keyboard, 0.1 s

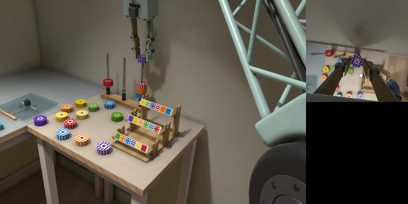R -23 316 1097, 8 99 12, 83 0 -55, 49. Base. Camera 596, 3 44 90, 100 -7 0

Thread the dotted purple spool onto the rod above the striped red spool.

> f6 x3
